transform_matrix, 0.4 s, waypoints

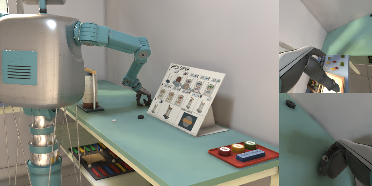R 541 -376 755, 0 0 -100, 71 -71 0, 7, tips 18 30 106, 18 61 107, 6 44 73. L 410 400 1099, 0 0 -100, -100 0 0, 96, tips 15 12 123, 24 -106 124, 7 -106 125. Base. Camera -1366 -904 1273, 94 27 -21, 28 -96 0
right matrix: 0.708 0.706 0.000 0.541 0.706 -0.708 -0.002 -0.376 -0.002 0.001 -1.000 0.755; gripper: 0.007; thumb: 0.018 0.030 0.106; index: 0.018 0.061 0.107; middle: 0.006 0.044 0.073
left matrix: -0.001 -1.000 0.001 0.410 -1.000 0.001 0.002 0.400 -0.002 -0.001 -1.000 1.099; gripper: 0.096; thumb: 0.015 0.012 0.123; index: 0.024 -0.106 0.124; middle: 0.007 -0.106 0.125
base: 0.000 0.000 0.000

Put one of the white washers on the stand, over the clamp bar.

right matrix: 0.708 0.706 -0.001 0.541 0.706 -0.708 -0.002 -0.376 -0.002 0.001 -1.000 0.771; gripper: 0.000; thumb: 0.018 0.033 0.105; index: 0.019 0.058 0.106; middle: 0.006 0.044 0.069
left matrix: -0.015 -1.000 -0.005 0.410 -1.000 0.015 -0.004 0.399 0.004 0.004 -1.000 1.100
